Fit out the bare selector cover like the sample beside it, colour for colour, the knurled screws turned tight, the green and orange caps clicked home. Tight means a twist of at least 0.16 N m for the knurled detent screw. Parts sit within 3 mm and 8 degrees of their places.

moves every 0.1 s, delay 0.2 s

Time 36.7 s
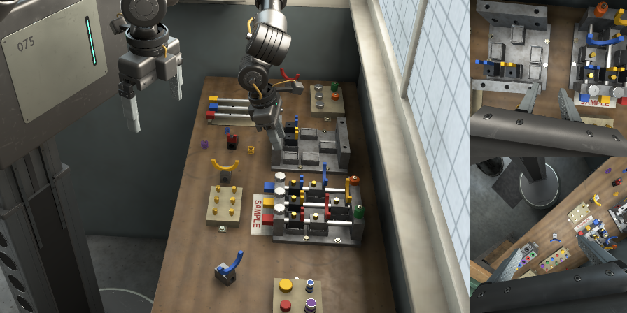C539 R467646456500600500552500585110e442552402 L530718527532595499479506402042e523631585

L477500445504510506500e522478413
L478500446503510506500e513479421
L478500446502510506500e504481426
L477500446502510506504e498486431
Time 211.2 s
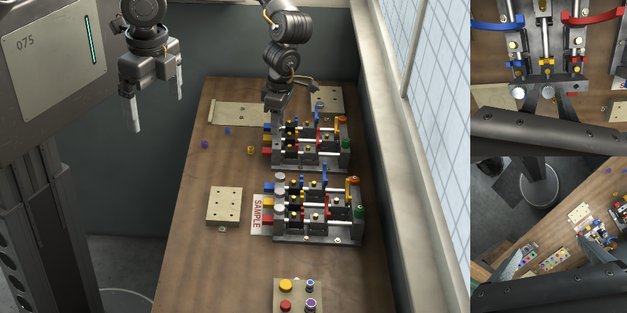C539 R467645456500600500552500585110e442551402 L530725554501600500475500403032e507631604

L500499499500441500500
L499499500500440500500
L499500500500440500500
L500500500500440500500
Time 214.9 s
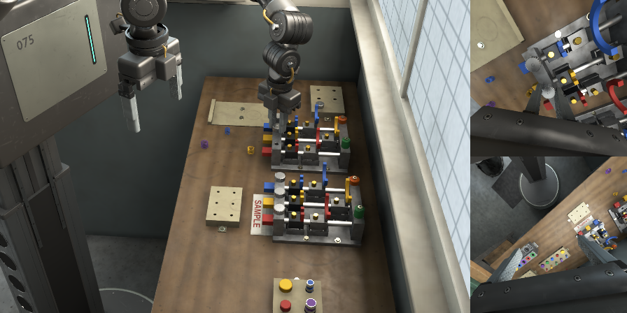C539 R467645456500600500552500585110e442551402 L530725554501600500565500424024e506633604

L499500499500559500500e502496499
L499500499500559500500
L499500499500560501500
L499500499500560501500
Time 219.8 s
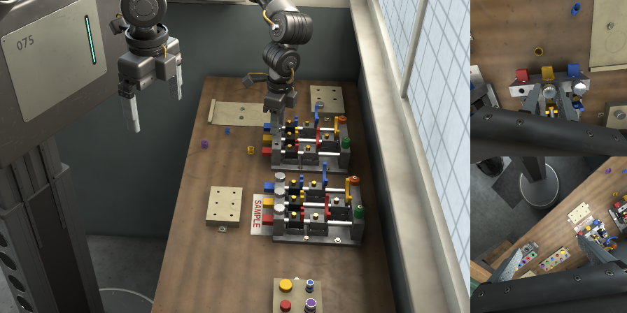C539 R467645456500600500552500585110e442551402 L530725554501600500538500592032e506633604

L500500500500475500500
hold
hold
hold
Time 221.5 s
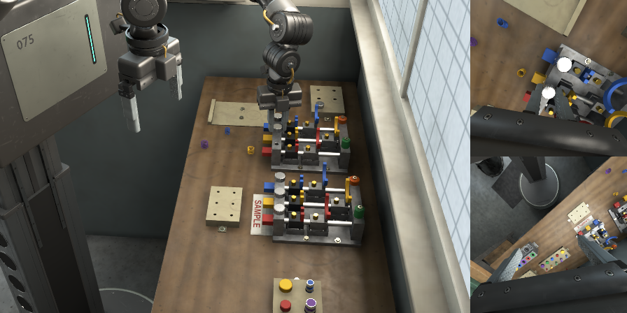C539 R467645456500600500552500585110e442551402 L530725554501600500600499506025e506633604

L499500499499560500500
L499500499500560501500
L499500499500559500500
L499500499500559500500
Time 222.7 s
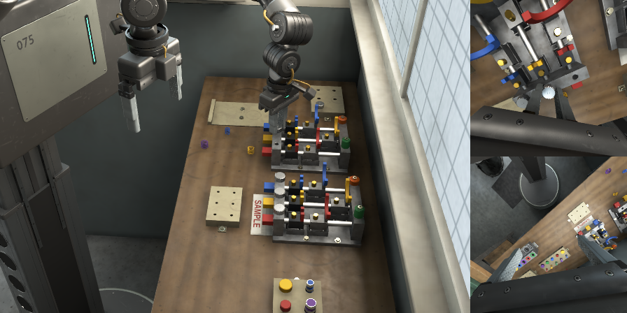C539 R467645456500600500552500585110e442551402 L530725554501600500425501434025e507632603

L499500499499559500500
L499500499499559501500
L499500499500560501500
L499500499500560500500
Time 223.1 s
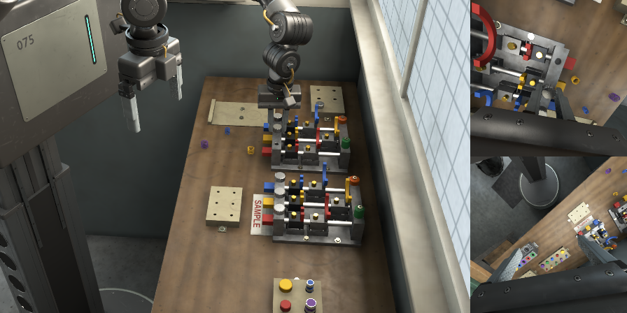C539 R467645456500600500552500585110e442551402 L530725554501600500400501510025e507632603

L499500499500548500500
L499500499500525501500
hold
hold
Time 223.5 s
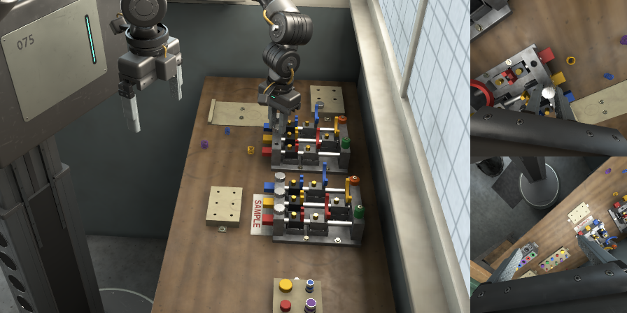C539 R467645456500600500552500585110e442551402 L530725554501600500432500573025e507632603

hold
L500500499500500500510
L500500499500500500508
hold
hold
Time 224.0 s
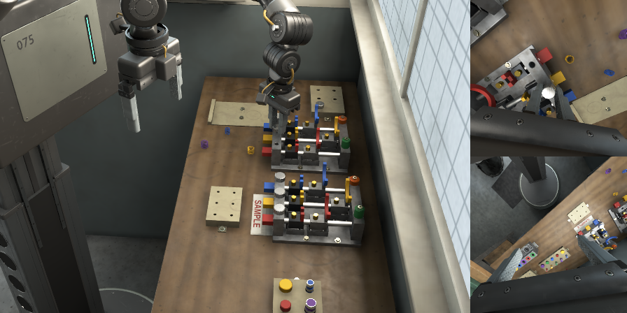C539 R467645456500600500552500585110e442551402 L530725554501600500433500575025e507632603

L500500500500487500500
L500500500500465500500
L499499500500448500500
L499499500500441500500
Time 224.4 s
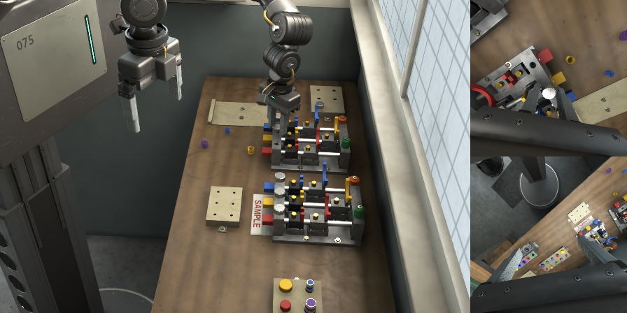C539 R467645456500600500552500585110e442551402 L530725553501600500429500571033e507632603

L499500500500441500500
L500500500500441500500
L500500500500440500500
L500500500500441500500
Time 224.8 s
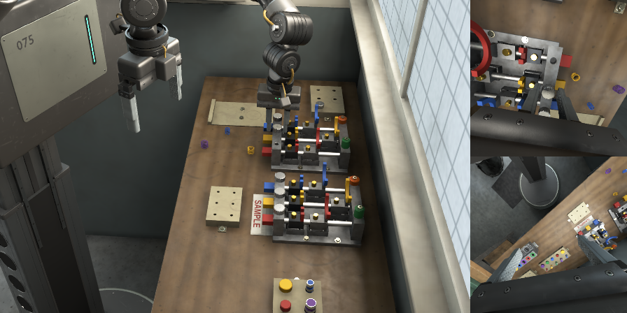C539 R467645456500600500552500585110e442551402 L530725554500600500400500503033e507632603

L500500500500441500500
L500499500500441500500
L500499499500441500500e502498498
L499500499501441500500
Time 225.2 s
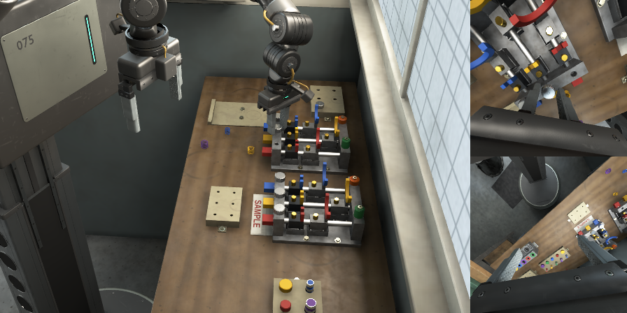C539 R467645456500600500552500585110e442551402 L530725554500600500431500428033e506632604

L500500500501441500500
L499500500500440500500
L500499500500440500500
L500499500500441500500
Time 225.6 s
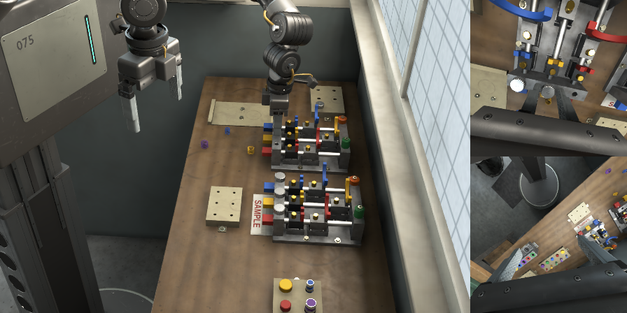C539 R467645456500600500552500585110e442551402 L530725554500600500505500400033e507632603

L500500500500441500500
L499500499500441500500
L499500499500441500500
L500500500500440500500
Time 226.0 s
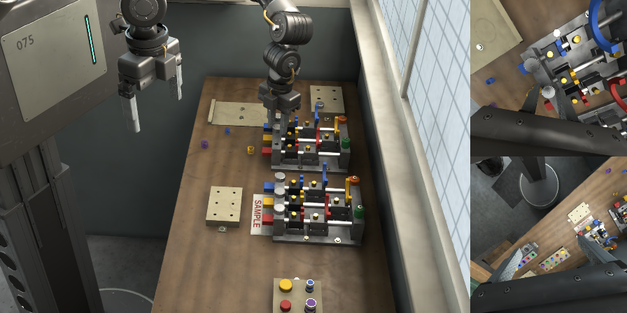C539 R467645456500600500552500585110e442551402 L530725554500600500577500437033e506632604

L500500500500441500500
L500499500500441500500
L499499500500441500500
L500500500500440501500
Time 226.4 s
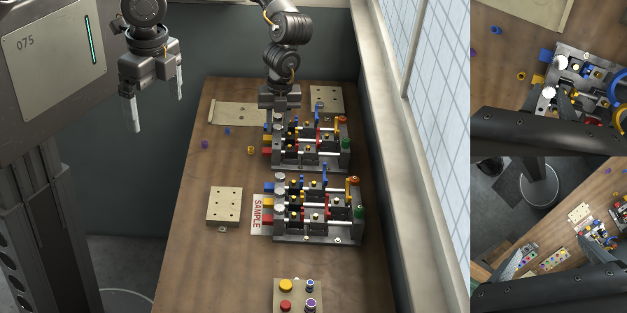C539 R467645456500600500552500585110e442551402 L530725554501600500599499514033e506633604

L500500500500440501500
L500500499501441500500
L499500500501441500500
L499500500500441500500e501498499
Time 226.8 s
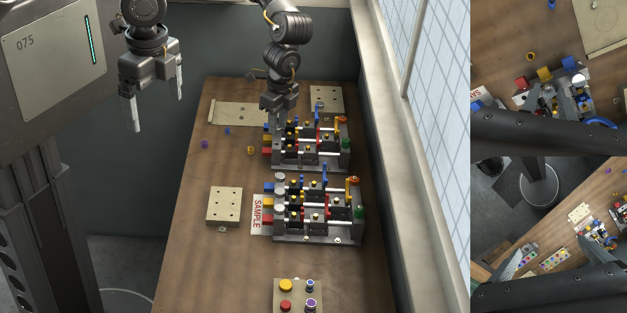C539 R467645456500600500552500585110e442551402 L530725554500600499557500582033e506633604

L500499500500453500467
L500499499500475500500
hold
hold
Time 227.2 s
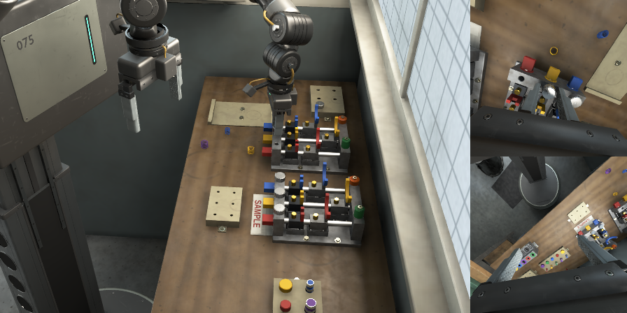C539 R467645456500600500552500585110e442551402 L530725554500600500483500599030e506633604

L500500499500513500500
L500500499500535500500
L500500499500552500500
L500500499499559500500
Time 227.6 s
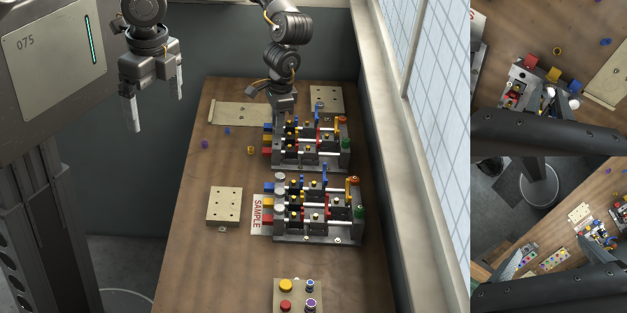C539 R467645456500600500552500585110e442551402 L530725554500600500481500598024e506633603

L500500499499560500500
L500500499500559500500
L500500499500559500500
L500500499500560500500
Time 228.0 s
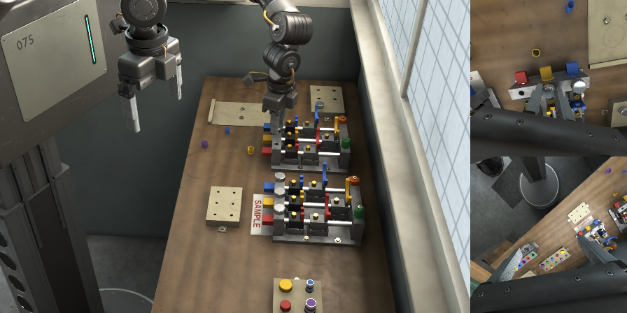C539 R467645456500600500552500585110e442551402 L530725554500600500545500589024e506633604

L499500499500560500500
L499500499499559500500
L499500499499560501500
L499500499500560500500
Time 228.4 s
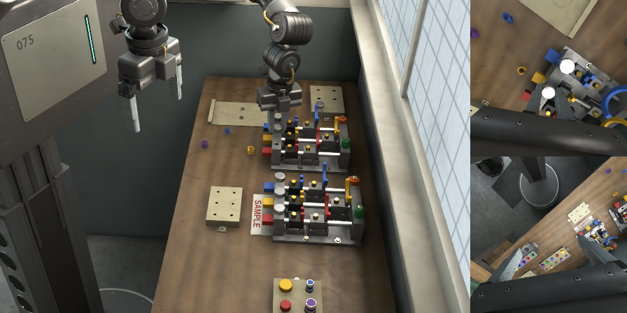C539 R467645456500600500552500585110e442551402 L530725554501600500599499517024e506633603

L499500499500559500500
L499500499500559500500
L499500499500559500500
L499500499500559501500
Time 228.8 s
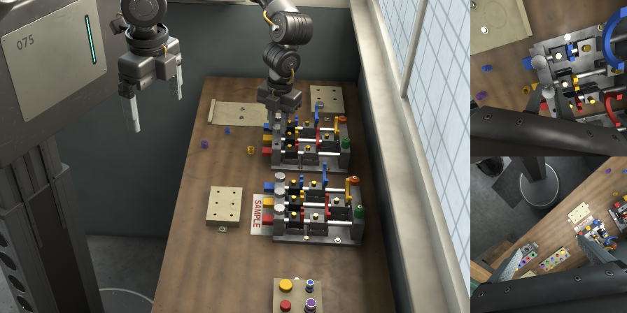C539 R467645456500600500552500585110e442551402 L530725554501600500579500439024e506633604

L499500499500560501500e502497499
L499500499500560500500
L499500499500559500500
L499500499500559500500
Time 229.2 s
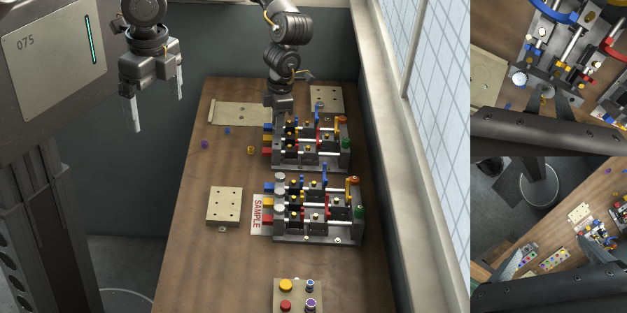C539 R467645456500600500552500585110e442551402 L530725554500600500509500400024e507633603

L499500499500559500500
L499500499500560501500
L499500499500559501500
L499500499500559500500
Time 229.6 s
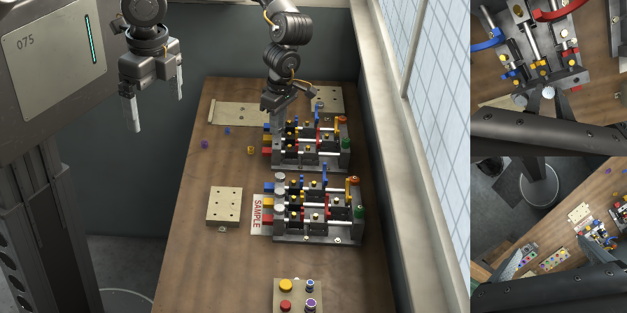C539 R467646456500600500552500585110e442551402 L530726554501600500432501426024e507632603

L499500499499560500500
L499500499499560501500
L499500499500559500500
L499500499500559500500
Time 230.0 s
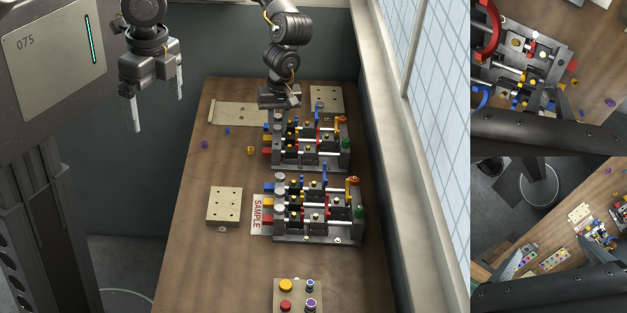C539 R467645456500600500552500585110e442551402 L530726554501600500401501490024e507632603

L500500499500547501500
L500500499500525501500
hold
hold
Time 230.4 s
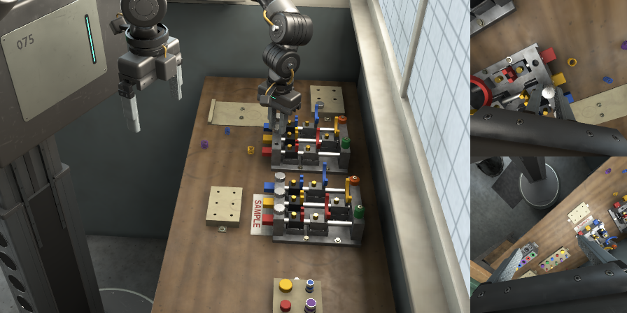C539 R467645456500600500552500585110e442551402 L530726554501600500429500570024e507632603

hold
L500500499500500500510
L500500499500500500508
hold
hold
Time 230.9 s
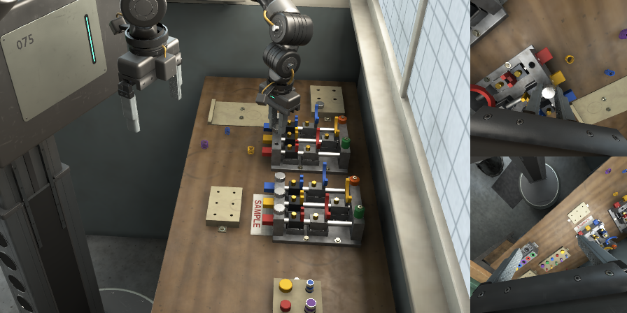C539 R467645456500600500552500585110e442551402 L530726554501600500434500575024e507632603

L499500501500487500500
L499500501500465500500
L499500501500448500500
L500500500500442500500
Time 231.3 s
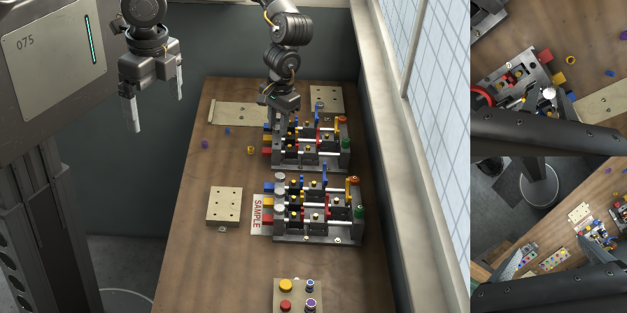C539 R467646456500600500552500585110e442551402 L530726553500600500430500571032e507632603

L500499499500442500500
L500499499500441500500
L500500500500442500500e501499499
L500500500500441500500
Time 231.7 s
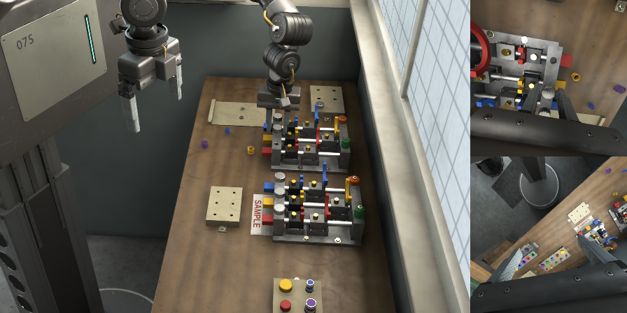C539 R467645456500600500552500585110e442551402 L530726554500600500400500503032e507632603

L500499500500441500500
L499499500501441500500
L500500500501442500500
L500500499500442500500
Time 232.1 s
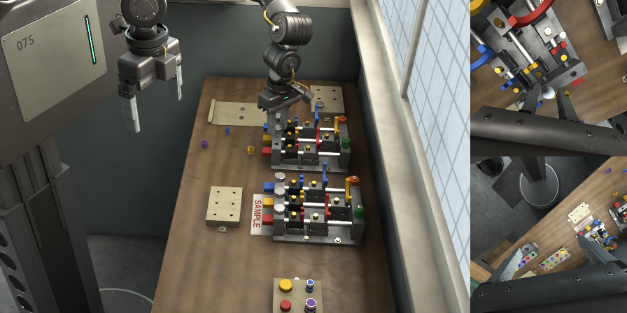C539 R467645456500600500552500585110e442551402 L530726554500600500429500429032e507632604

L500500500500441500500
L499500500500441500500
L500500500500441500500
L500499499500441500500
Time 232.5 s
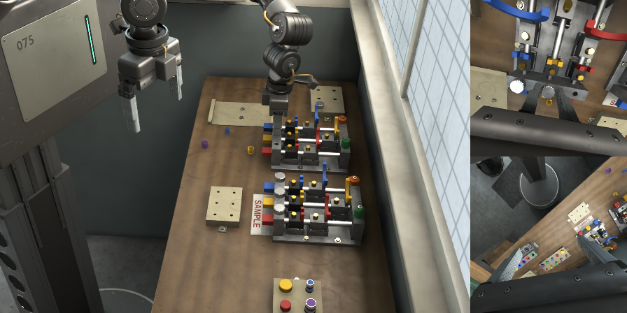C539 R467645456500600500552500585110e442551402 L530726554500600500502500400032e506633603

L500499499501441500500
L499500499501441500500
L499500500500454500467e501496500
L500500501500475500500
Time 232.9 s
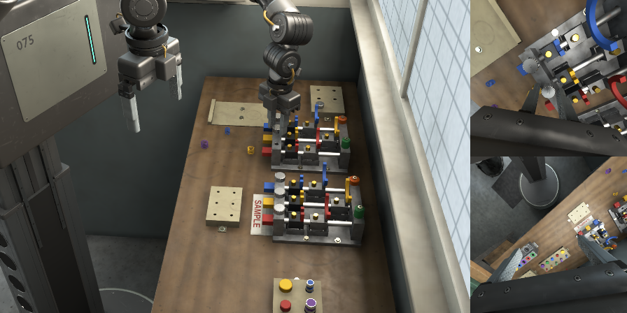C539 R467645456500600500552500585110e442551402 L530726554500600500568500426032e506633603

hold
hold
L500500500500512500500
L500500500500533500500
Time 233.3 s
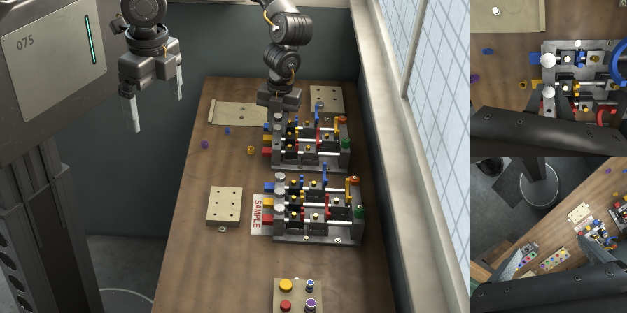C539 R467645456500600500552500585110e442551402 L530726554500600500596500471025e507632603

L500500500500550500500
L500500500500556500500
L500500500500557500500
L500500500500557500500
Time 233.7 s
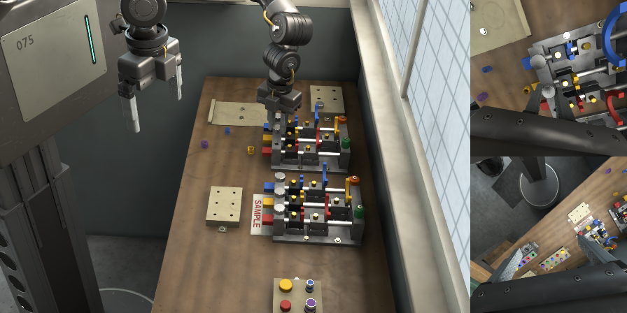C539 R467645456500600500552500585110e442551402 L530726554500600500583500445025e507632603

L500500500500558500500
L500500499500557500500
L500500499500557500500
L500500499500556500500
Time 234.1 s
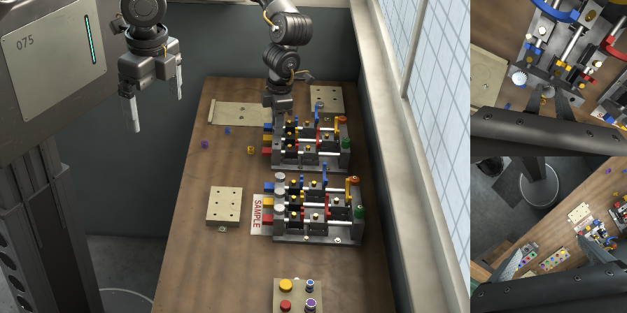C539 R467645456500600500552500585110e442551402 L530726554500600500519500402025e507632603

L500500499500557500500
L500500499500558500500
L500500499500557500500
L500500498500557501500
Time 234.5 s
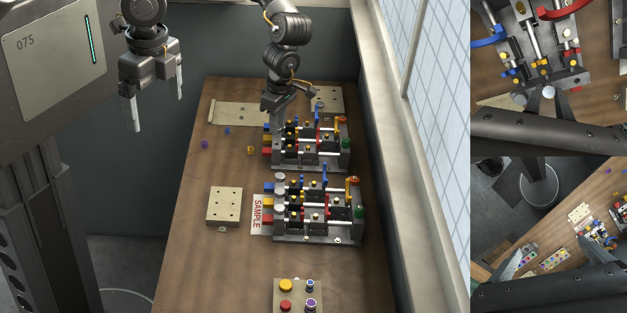C539 R467645456500600500552500585110e442551402 L530726554501600500436501424025e507632603

L500500498500557501500
L499500499499557500500
L499500500499545500500
L500500501500525500500
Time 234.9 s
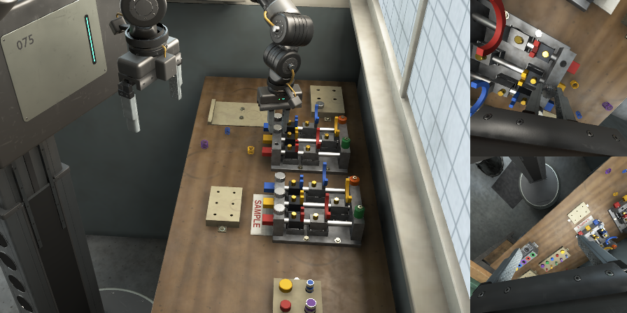C539 R467645456500600500552500585110e442551402 L530726554500600500400500493025e507633603

L500500500
L500500500500502500500
hold
hold
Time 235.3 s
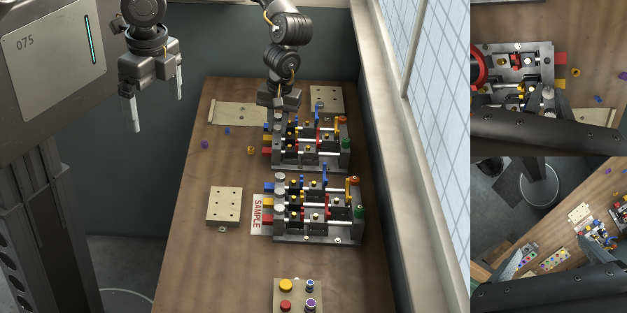C539 R467645456500600500552500585110e442551402 L530726554500600500405500532025e507632603

L500500500500514500500
L500500500500528500500
L500500500500536500500
L500500500500534500500
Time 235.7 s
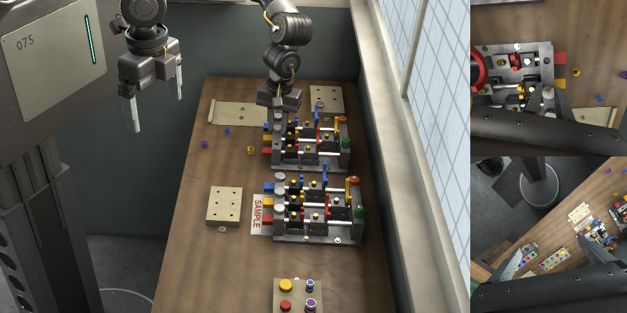C539 R467645456500600500552500585110e442551402 L530726554500600500408500538025e507632603

L500500500500523500500
L500500499500510500500
hold
hold
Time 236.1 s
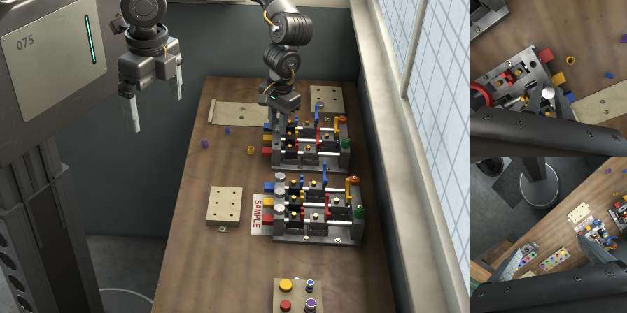C539 R467645456500600500552500585110e442551402 L530726554500600500431500573025e507632603

L500500499500501500510
hold
hold
hold
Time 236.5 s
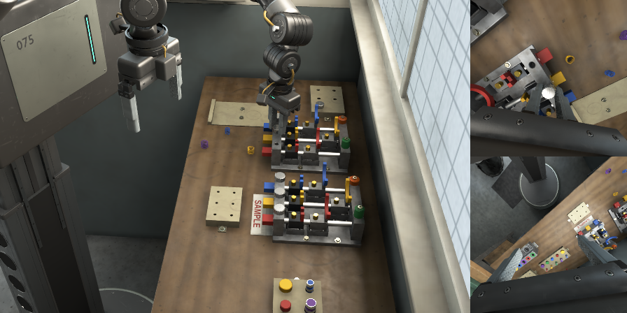C539 R467645456500600500552500585110e442551402 L530726554500600500433500574032e507632603

L500493501500498500500
L501481503500495500500
L505477507500485500500
L511483513500472500500
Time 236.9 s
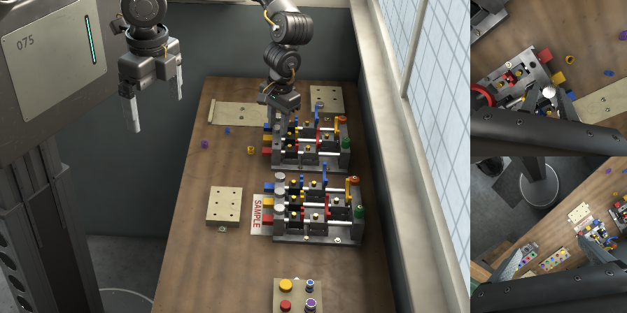C539 R467646456500600500552500585110e442551402 L530724554500600500432500573034e507632603

L514493518500461500500
L516498520500457500500
L516500520500457500503
L516500520501457500500
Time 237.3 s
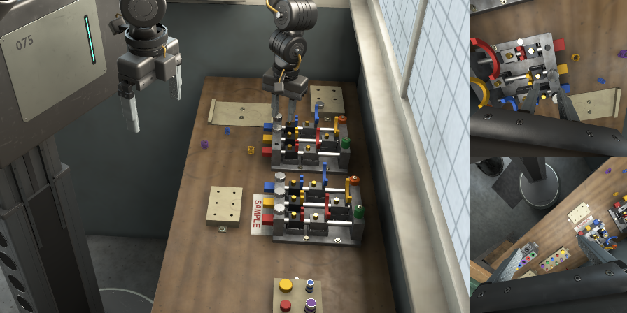C539 R467645456500600500552500585110e442551402 L535718559500600500408500540034e505627606

L515499520501458500500
L515499520500457500500
L516499520500458500500
L516500520500458499500
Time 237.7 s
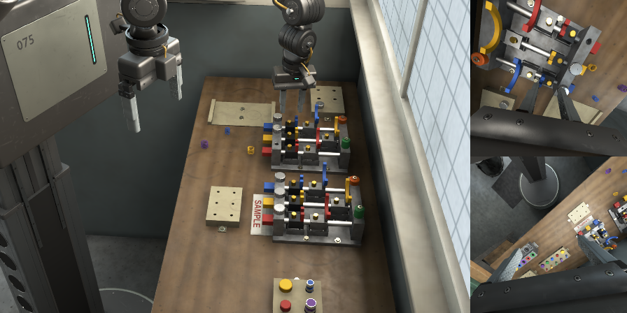C539 R467645456500600500552500585110e442551402 L541718568500600500402500481037e504625607

L516500520501457499500
L516500520501457500500
L516499519500457500500
L515499519500458500500
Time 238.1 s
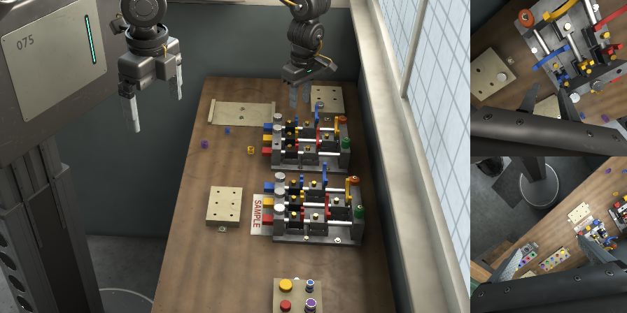C539 R467645456500600500552500585110e442551402 L547718576500600500430500428037e503624608

L515499520501457500500
L515500520501457500500
L516500520501457499500
L516500519500458499500
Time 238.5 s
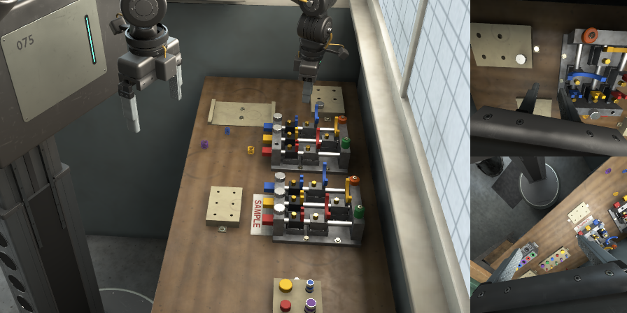C539 R467645456500600500552500585110e442551402 L553718585500600500483500401037e503625608

L516500519500457500500e507502494
L516500520500457500500e507504493
L516504519501458499503
L514514519501459500500
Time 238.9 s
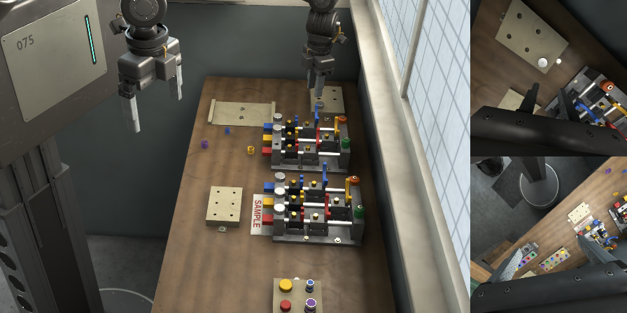C539 R467646456500600500552500585110e442551402 L559719592500600500535500406037e505626606

L512523516501467500500
L507529509500480500500
L503525504501492500500
L501513501
